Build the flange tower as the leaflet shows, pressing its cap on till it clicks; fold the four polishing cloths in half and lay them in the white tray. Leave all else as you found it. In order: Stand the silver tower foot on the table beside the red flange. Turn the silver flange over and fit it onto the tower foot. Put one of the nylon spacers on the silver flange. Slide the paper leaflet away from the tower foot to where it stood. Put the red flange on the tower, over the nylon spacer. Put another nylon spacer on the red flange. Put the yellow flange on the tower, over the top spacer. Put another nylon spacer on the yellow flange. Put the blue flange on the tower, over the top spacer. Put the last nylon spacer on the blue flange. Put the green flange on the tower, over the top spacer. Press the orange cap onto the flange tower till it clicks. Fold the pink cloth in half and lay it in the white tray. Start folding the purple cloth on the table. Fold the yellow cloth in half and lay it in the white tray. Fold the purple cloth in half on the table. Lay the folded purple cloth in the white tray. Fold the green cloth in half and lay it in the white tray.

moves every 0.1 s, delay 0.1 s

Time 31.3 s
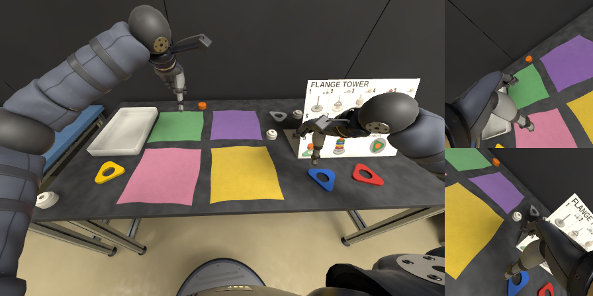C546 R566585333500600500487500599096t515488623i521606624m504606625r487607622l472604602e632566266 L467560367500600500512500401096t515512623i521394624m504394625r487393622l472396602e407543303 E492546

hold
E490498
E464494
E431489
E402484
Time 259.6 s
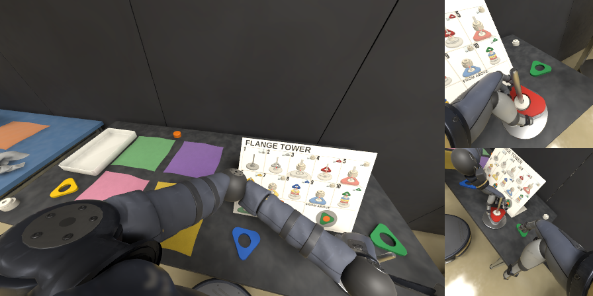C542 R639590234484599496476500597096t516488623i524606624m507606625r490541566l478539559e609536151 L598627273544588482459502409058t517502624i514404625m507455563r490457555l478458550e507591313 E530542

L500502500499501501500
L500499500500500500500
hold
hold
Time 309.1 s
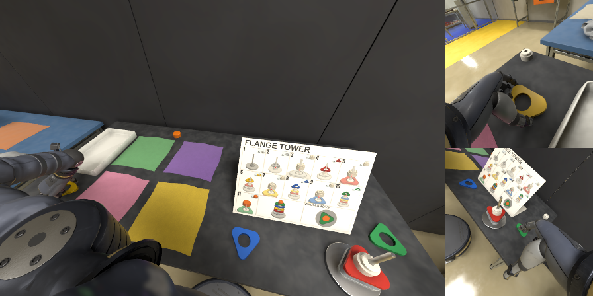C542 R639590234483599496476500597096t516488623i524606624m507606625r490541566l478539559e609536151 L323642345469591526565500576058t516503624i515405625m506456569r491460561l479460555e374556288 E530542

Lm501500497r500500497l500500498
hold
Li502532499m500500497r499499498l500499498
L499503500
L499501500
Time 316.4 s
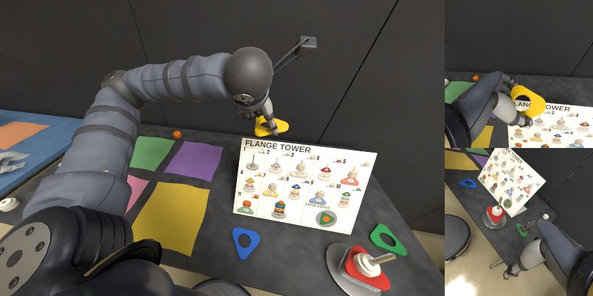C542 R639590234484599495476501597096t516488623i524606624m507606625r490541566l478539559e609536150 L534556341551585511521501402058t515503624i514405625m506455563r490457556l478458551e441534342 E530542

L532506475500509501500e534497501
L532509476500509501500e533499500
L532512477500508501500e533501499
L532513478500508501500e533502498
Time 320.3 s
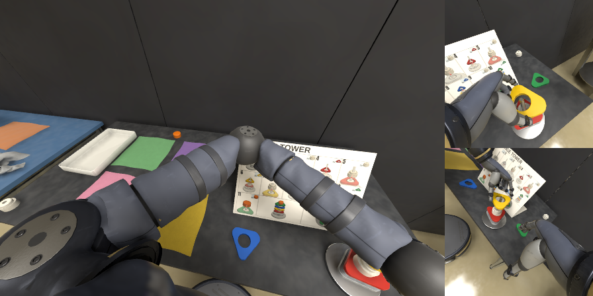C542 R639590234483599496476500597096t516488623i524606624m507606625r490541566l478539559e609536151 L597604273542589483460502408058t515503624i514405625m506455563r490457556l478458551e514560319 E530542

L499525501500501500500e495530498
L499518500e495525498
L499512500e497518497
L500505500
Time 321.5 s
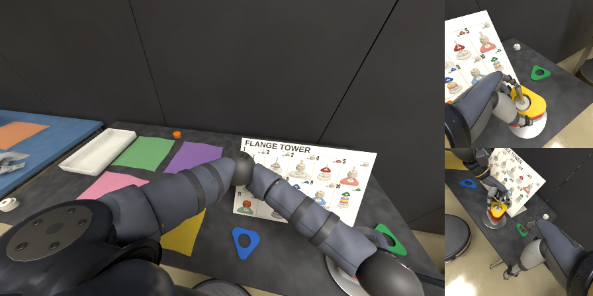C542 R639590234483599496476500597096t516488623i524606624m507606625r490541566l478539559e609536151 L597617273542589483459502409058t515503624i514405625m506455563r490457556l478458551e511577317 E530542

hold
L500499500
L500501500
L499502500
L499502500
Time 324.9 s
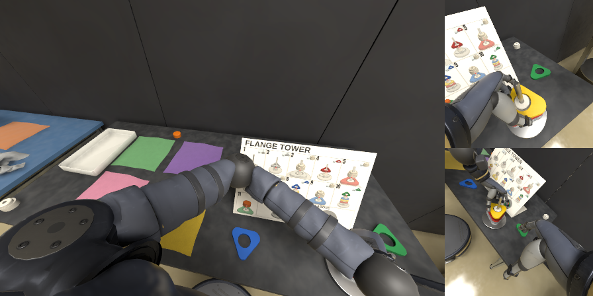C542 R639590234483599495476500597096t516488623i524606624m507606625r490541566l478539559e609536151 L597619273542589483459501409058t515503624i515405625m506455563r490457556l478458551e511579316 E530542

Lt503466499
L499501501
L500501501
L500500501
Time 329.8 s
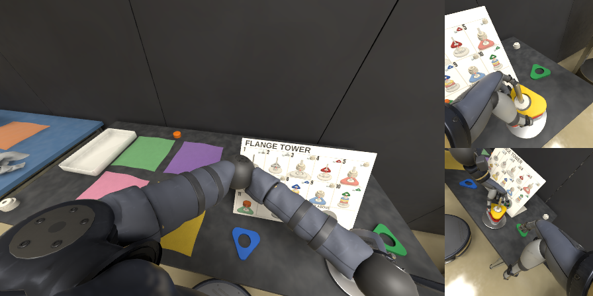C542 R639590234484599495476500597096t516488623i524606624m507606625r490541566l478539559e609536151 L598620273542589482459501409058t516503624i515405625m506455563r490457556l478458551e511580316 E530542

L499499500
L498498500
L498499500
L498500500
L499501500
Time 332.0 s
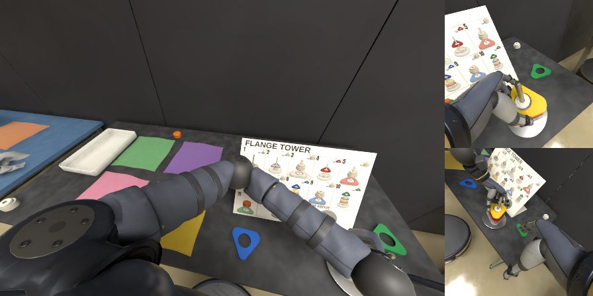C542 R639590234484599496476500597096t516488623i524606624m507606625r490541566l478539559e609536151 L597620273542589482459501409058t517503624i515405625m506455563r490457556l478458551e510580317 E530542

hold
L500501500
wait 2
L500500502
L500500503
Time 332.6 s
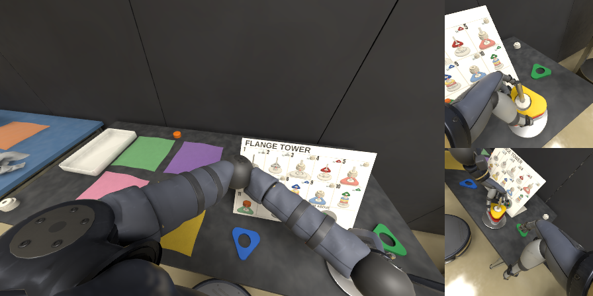C542 R639590234484599496476500597096t516488623i524606624m507606625r490541566l478539559e609536151 L597620273542589482459501409058t517503624i515405625m506455563r490457556l478458551e510580317 E530542

L500500503
L500498503
hold
L501499501
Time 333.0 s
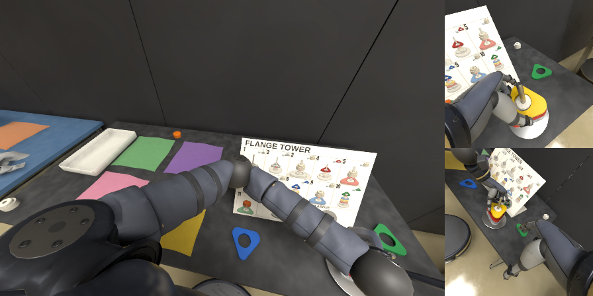C542 R639590234483599496476500597096t516488623i524606624m507606625r490541566l478539559e609536151 L597620274542589482459501409058t516503624i515405625m506455563r490457556l478458551e510580317 E530542

L502498501
L501498502
L499500501
hold
L499501500
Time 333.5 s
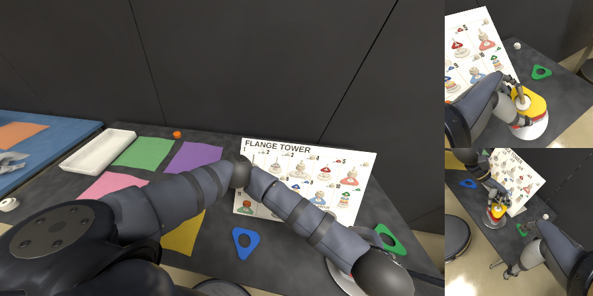C542 R639590234483599496476500597096t516488623i524606624m507606625r490541566l478539559e609536151 L597619274542589483459501409058t515503624i515405625m506455563r490457556l478458551e510580317 E530542

hold
L498501501
L499501500
L501500500
L501499500
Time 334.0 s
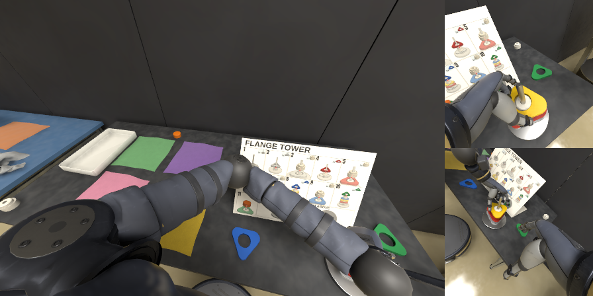C542 R639590234483599496476500597096t516488623i524606624m507606625r490541566l478539559e609536151 L597620274542589482459501409058t516503624i516405625m506455563r490457556l478458551e510581317 E530542

L501499500
L502498499
L503499499
L502499500
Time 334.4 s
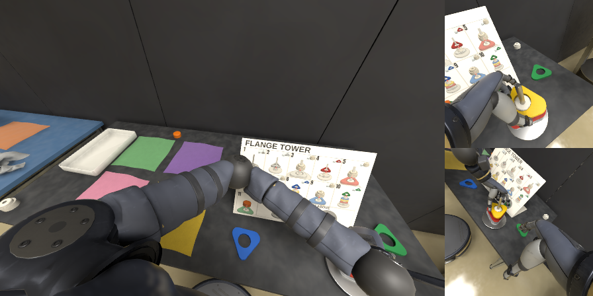C542 R639590234484599496476500597096t516488623i524606624m507606625r490541566l478539559e609536151 L598619274542589482459501409058t515503624i515405625m506455563r490457556l478458551e510580317 E530542

L500498499
L500499499
L501500500t504466499
L500501501
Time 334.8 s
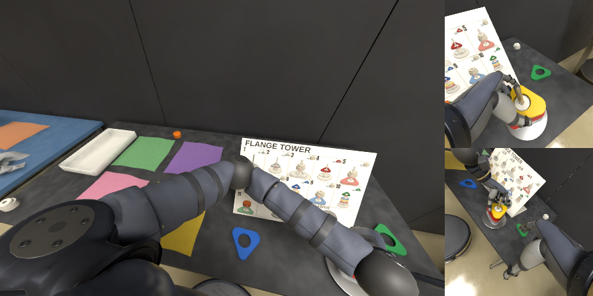C542 R639590234483599496476500597096t516488623i524606624m507606625r490541566l478539559e609536151 L598619274542589483459502409058t514503624i515405625m506455563r490457556l478458551e511580316 E530542

L499502500
hold
L500501500
hold
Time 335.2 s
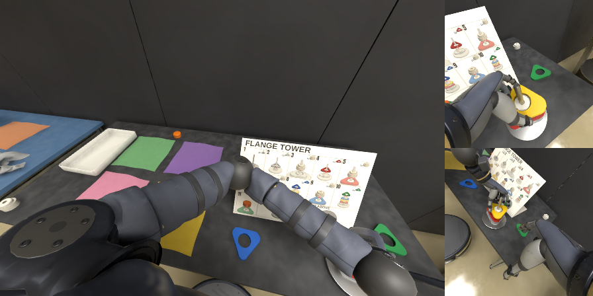C542 R639590234484599496476500597096t516488623i524606624m507606625r490541566l478539559e609536151 L598620274542589482459501409058t516503624i515405625m506455563r490457556l478458551e510581316 E530542

L501499499
L501499498
L500499497
L500498497
L500499498
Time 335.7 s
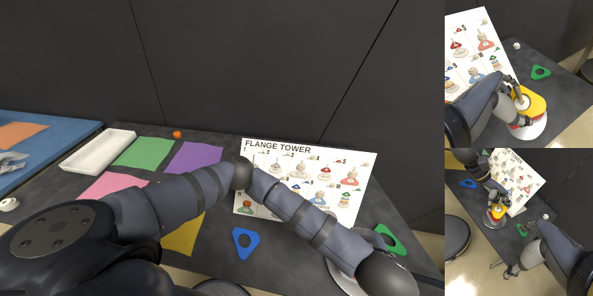C542 R639590234484599495476500597096t516488623i524606624m507606625r490541566l478539559e609536151 L598619273542589482459501409058t516503624i515405625m506455563r490457556l478458551e511581316 E530542

L500500499
L500501499
L499501500
hold
L500501499
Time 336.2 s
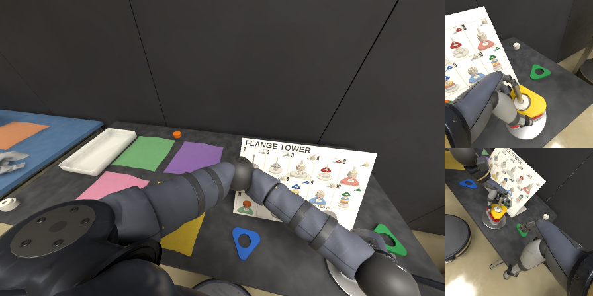C542 R639590234484599495476500597096t516488623i524606624m507606625r490541566l478539559e609536151 L598620273542589483459502409058t516503624i515405625m506455563r490457556l478458551e511581316 E530542

L500500499
L499499498
hold
L498498498
L498499498
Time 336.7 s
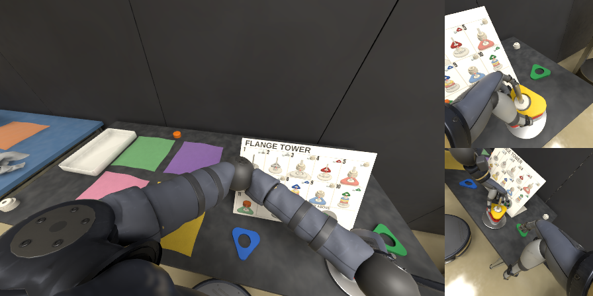C542 R639590234483599495476500597096t516488623i524606624m507606625r490541566l478539559e609536151 L598620273542589483459501409058t516503624i515405625m506455563r490457556l478458551e511581315 E530542

L499500499
L500501499
hold
L499501500
hold
L499499499
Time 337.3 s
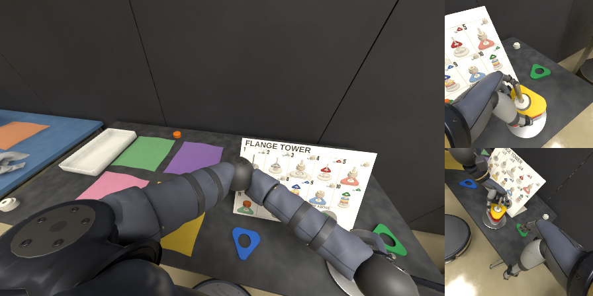C542 R639590234484599495476500597096t516488623i524606624m507606625r490541566l478539559e609536151 L598620273542589482459501409058t517503624i515405625m506455563r490457556l478458551e511581316 E530542

L499499500t500466499
L500500500
L499501500
L499502500
hold
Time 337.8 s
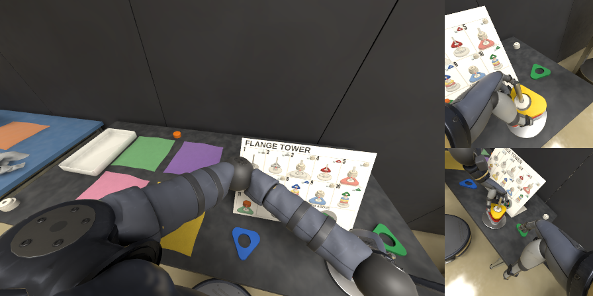C542 R639590234484599496476500597096t516488623i524606624m507606625r490541566l478539559e609536151 L597620273542589482459501409058t517503624i515404625m506455563r490457556l478458551e510581316 E530542

hold
L498501501
L499500500
hold
L500501500
hold
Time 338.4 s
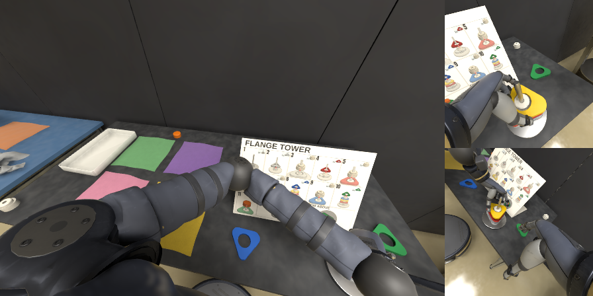C542 R639590234484599495476500597096t516488623i524606624m507606625r490541566l478539559e609536151 L597620273542589482459501409058t517503624i515405625m506455563r490457556l478458551e510581316 E530542

hold
L499501501
L498499501
L499500501
Lt498466499
hold
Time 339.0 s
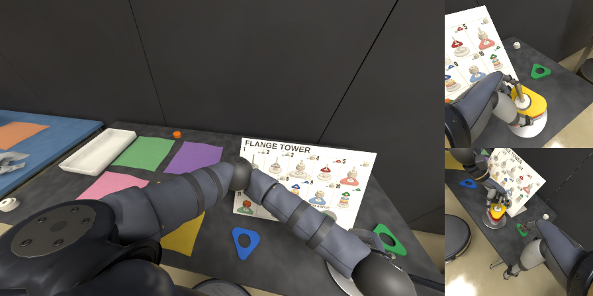C542 R639590234484599496476500597096t516488623i524606624m507606625r490541566l478539559e609536151 L597620273542589482459501409058t517503624i515405625m506455563r490457556l478458551e510582316 E530542

hold
L500500501
L500500502e498507498
hold
hold
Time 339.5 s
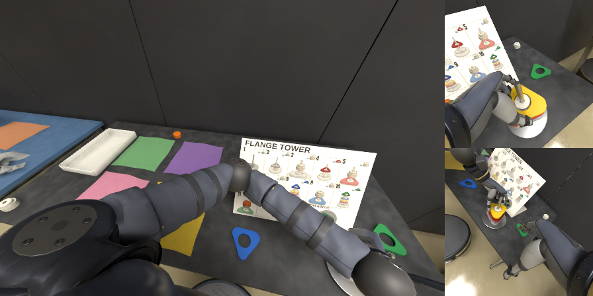C542 R639590234484599496476500597096t516488623i524606624m507606625r490541566l478539559e609536151 L597620273542589482459501409058t516503624i515405625m506455563r490457556l478458551e510583316 E530542

hold
hold
L500499500500500500500
hold
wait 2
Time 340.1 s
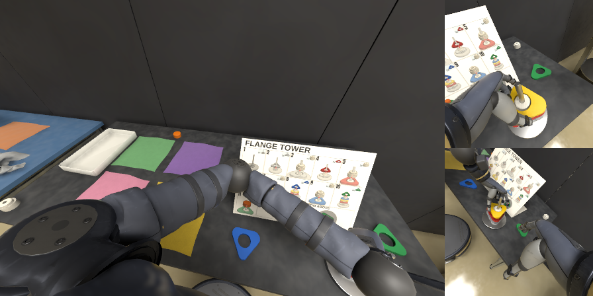C542 R639590234483599496476500597096t516488623i524606624m507606625r490541566l478539559e609536151 L597620273542589482459501409058t515503624i515405625m506455563r490457556l478458551e509583316 E530542

Lt502466499
L499499500500500500500
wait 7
Lt501476501i501523501
Lt500493501i500507501
Lt500501500i500499500
Lt500502500i500498500
L499500500t500503500i500497500
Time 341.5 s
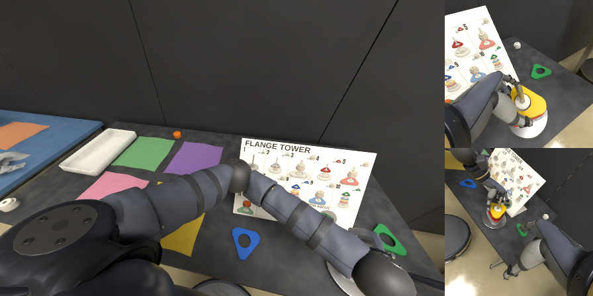C542 R639590234483599496476500597096t516488623i524606624m507606625r490541566l478539559e609536151 L597620273542589482459501409060t515505624i515404625m506455563r490457556l478458551e509583316 E530542

Lt500503500i500496500m500500501r500500501
Lt500507499i500492498m500501505r500501502l500501501
L500500500m500500506r500502506l500502505
Lt500503499i500497499m500500506r500501504l500501504
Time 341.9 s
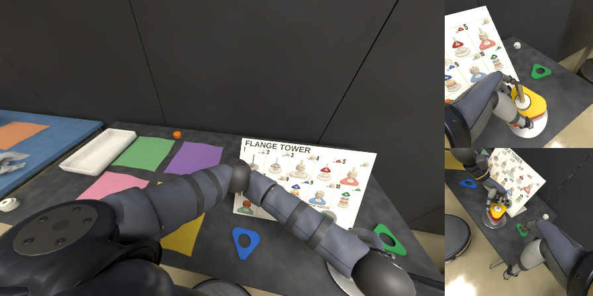C542 R639590234484599496476500597096t516488623i524606624m507606625r490541566l478539559e609536151 L597620273542589482459501409068t515509624i515397625m506456564r490457556l478459551e509583316 E530542

Lm500500506r500503505l501501506
Lm500501505r500502504
Ll501501504
Lm500500502r500500502l500500502
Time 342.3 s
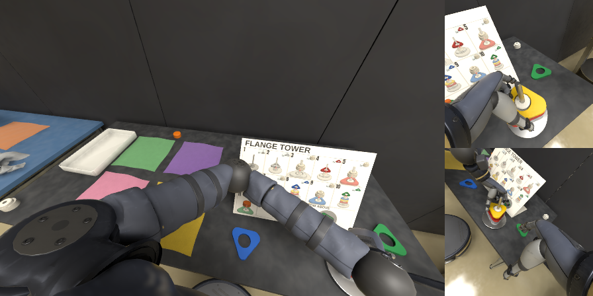C542 R639590234484599496476500597096t516488623i524606624m507606625r490541566l478539559e609536151 L597620273542589482459501409072t515512623i515395624m506456572r490461563l479461557e509583316 E530542

hold
Lr500499501
Lr500499501
Lr500499501
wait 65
L494491503
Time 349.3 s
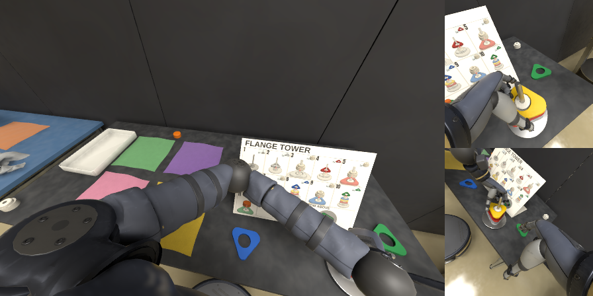C542 R639590234484599496476500597096t516488623i524606624m507606625r490541566l478539559e609536151 L597620273542589482459501409072t515512623i515394624m506456574r490460566l479461559e509583316 E530542

L488482506
L477476513500499500500
L468474519499498501500e480487524
L466475527498496502500e477474529
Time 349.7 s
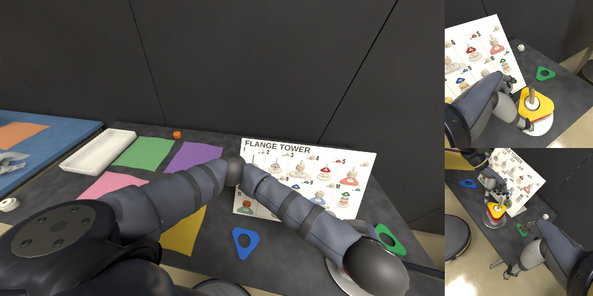C542 R639590234483599496476500597096t516488623i524606624m507606625r490541566l478539559e609536151 L590612277542589483460501408072t515512623i515394624m506456574r490460566l479461559e506582320 E530542

L466477532496494504500e474475528
L466477533496493505500e472482524
L465477532496493505500e470479523
L464476529496493504500e467465524
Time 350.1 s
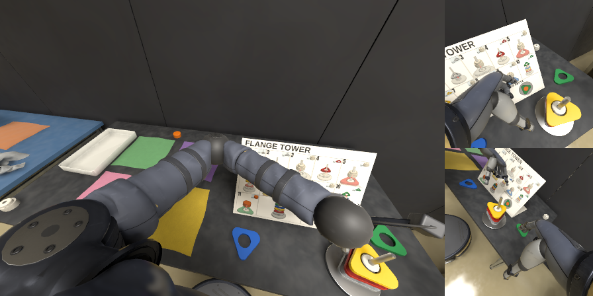C542 R639590234483599496476500597096t516488623i524606624m507606625r490541566l478539559e609536151 L575601291539590482468494405072t515512623i515394624m506456574r490460566l479461559e495573332 E530542

L462475527497493504500e465462522
L460474525497494504500e465469516
L460475524497494503500e460468515
L461478526498492503500e458472512
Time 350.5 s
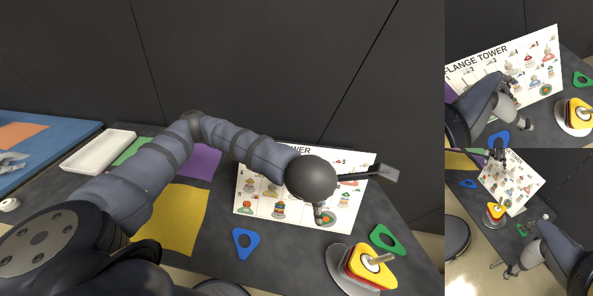C542 R639591234483599496476500597096t516488623i524606624m507606625r490541566l478539559e609536151 L558591303536591481478489403072t515512623i515394624m506456574r490460566l479461559e480559341 E530542

L461479529498491503500e458481508
L460481529497491503500e451477506
L459481528497492502500e449478502
L457481524498492502500e452488499
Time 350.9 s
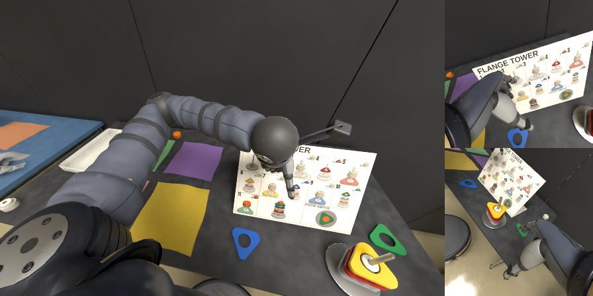C542 R639590234483599496476500597096t516488623i524606624m507606625r490541566l478539559e609536151 L541582315536592483491485402072t515512623i515394624m506456574r490460566l479461559e461548345 E530542

L456481522498491502500e453491496
L456483521498491501500
L456485521499491501500
L455490524499490501500
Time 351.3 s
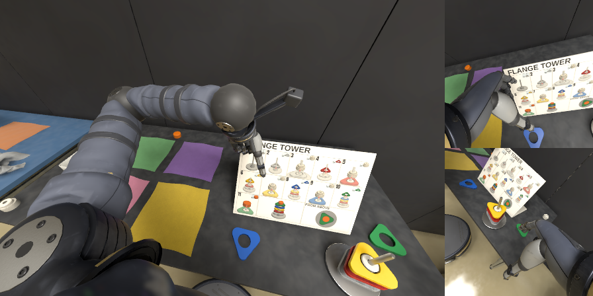C542 R639590234483599496476500597096t516488623i524606624m507606625r490541566l478539559e609536151 L522574325537592485504482402072t515512623i515394624m506456574r490460566l479461559e439544344 E530542

L456494528499490501500
L456496528499489500500
L455497526499489500500
L454497523499489500500
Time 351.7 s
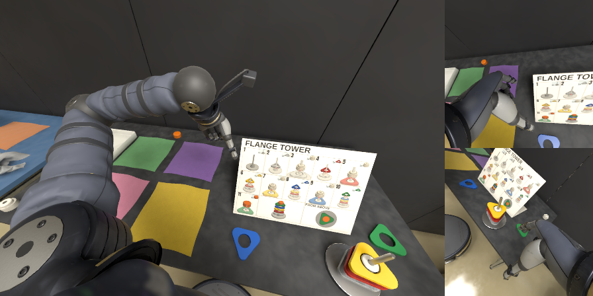C542 R639590234483599496476500597096t516488623i524606624m507606625r490541566l478539559e609536151 L503571337539592489520480404072t515512623i515394624m506456574r490460566l479461559e417546337 E530542

L453498520500489501500
L452500519500489501500
L452503520499488500500
L452506520500487500500
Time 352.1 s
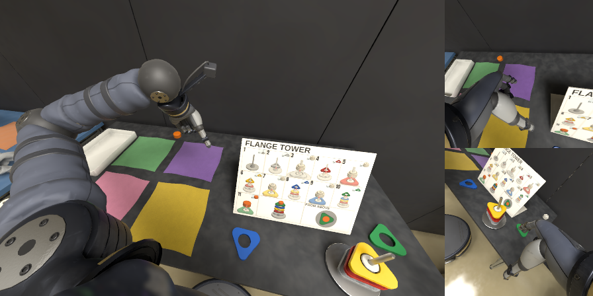C542 R639590234483599496476500597096t516488623i524606624m507606625r490541566l478539559e609536151 L482571347540592495536479409072t515512623i515394624m506456574r490460566l479461559e399549325 E530542

L452508518500488500500
L451508515500488500500
L450508513501488500500
L450508510501488501500
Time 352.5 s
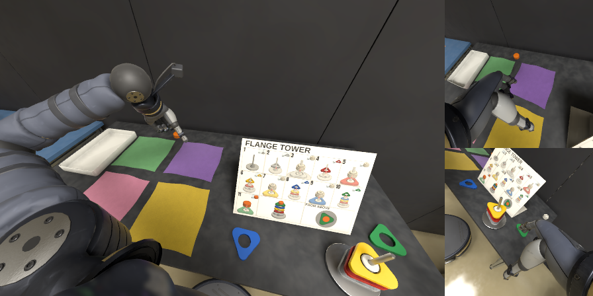C542 R639590234483599496476500597096t516488623i524606624m507606625r490541566l478539559e609536151 L461574355541591502552479417072t515512623i515394624m506456574r490460566l479461559e384551308 E530542

L450508509500488501500e482503464
L450510510500487500500e486504465
L450512510500487500500e488503467
L450513508500488500500
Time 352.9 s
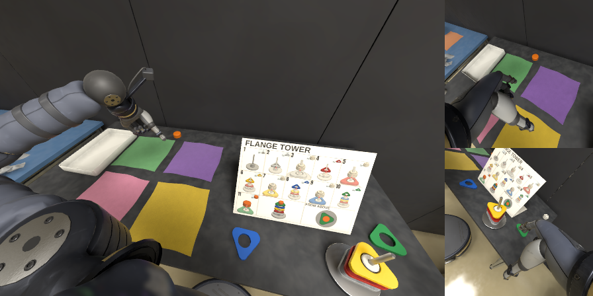C542 R639590234483599496476500597096t516488623i524606624m507606625r490541566l478539559e609536151 L439578360540591510566479428072t515512623i515394624m506456574r490460566l479461559e376552292 E530542

L450512506500488500500
L450511503500488501500
L450511501500488502500
L450512500500489502500e496502474
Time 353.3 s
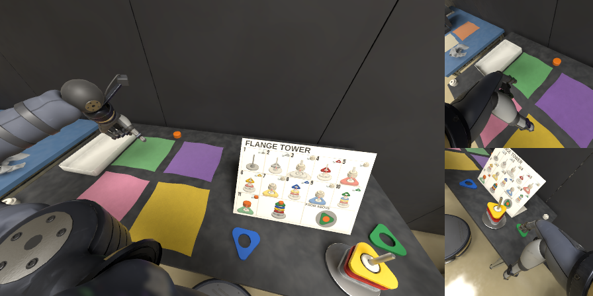C542 R639590234484599496476500597096t516488623i524606624m507606625r490541566l478539559e609536151 L417584362537592516578479441072t515512623i515394624m506456574r490460566l479461559e372552278 E530542

L450512500501489501500
L450513501501488500500
L450514501500488500500
L450513498500488501500
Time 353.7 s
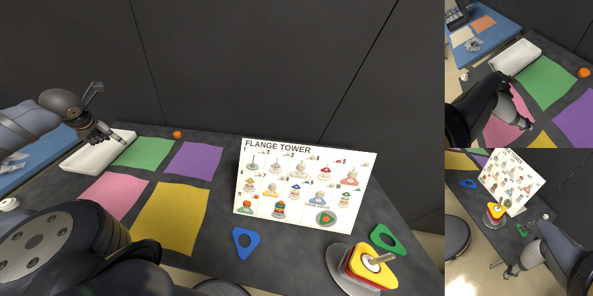C542 R639590234484599496476500597096t516488623i524606624m507606625r490541566l478539559e609536151 L395589363533592523587480456072t515512623i515394624m506456574r490460566l479461559e371552267 E530542

L450512495501489502500e500502486
L450512493501489502500e500504485
L451512491501489502500e500503487
L451513491501489502500
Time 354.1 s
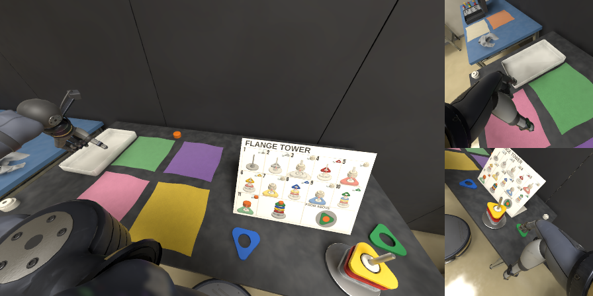C542 R639590234484599496476500597096t516488623i524606624m507606625r490541566l478539559e609536151 L373595361527592528594481471072t515512623i515394624m506456574r490460566l479461559e371553261 E530542

L452514492501490502500
L451515491501489502500
L452515490502489501500
L452515488502489502500
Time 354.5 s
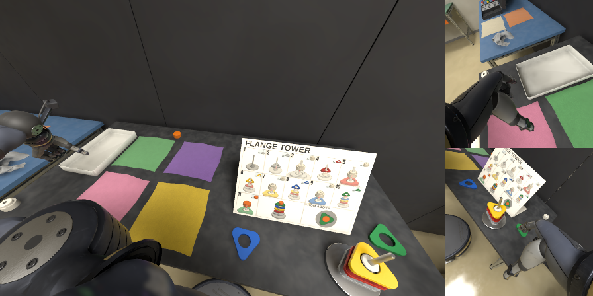C542 R639590234484599496476500597096t516488623i524606624m507606625r490541566l478539559e609536151 L351601358520592533598484486072t515512623i515394624m506456574r490460566l479461559e371554257 E530542

L452514485501490503500e501506495
L454513483501490503500
L455514481501490503500
L455515480501490503500
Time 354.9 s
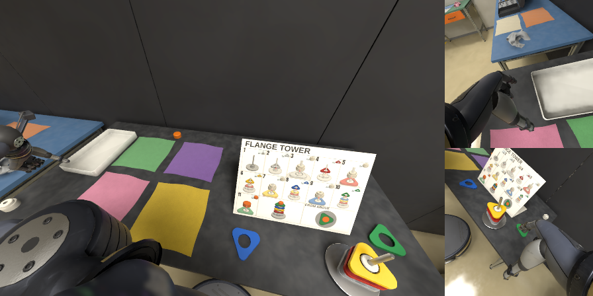C542 R639591234484599496476500597096t516488623i524606624m507606625r490541566l478539559e609536151 L330608352512592538599487500072t515512623i515394624m506456574r490460566l479461559e371556256 E530542

L456517480502490503500
L457519480502491504500
L458519478502491504500
L459519476502490504500
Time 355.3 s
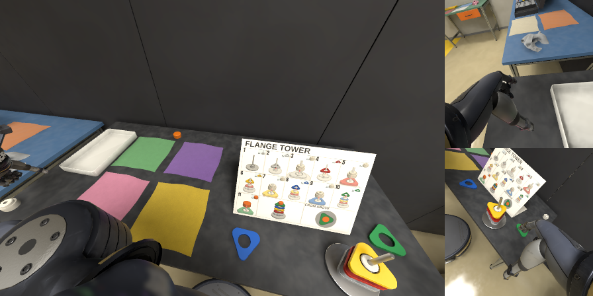C542 R639591234483599496476500597096t516488623i524606624m507606625r490541566l478539559e609536151 L310616343502591541599491514072t515512623i515394624m506456574r490460566l479461559e371559255 E530542

L460518474501490504500
L461517472501491505500
L463516472500492505500
L472512477500494505500
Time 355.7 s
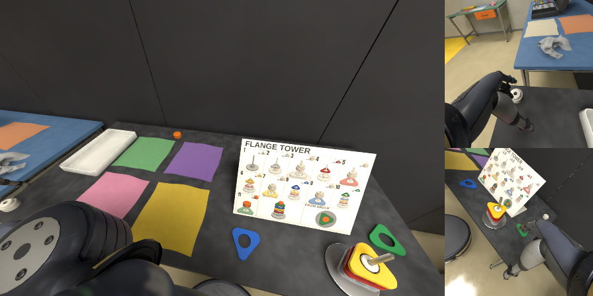C542 R639591234483599496476500597096t516488623i524606624m507606625r490541566l478539559e609536151 L292624332491590542596497527072t515512623i515394624m506456574r490460566l479461559e371563257 E530542

L482507485500496504500
L491502492
L498500498
hold
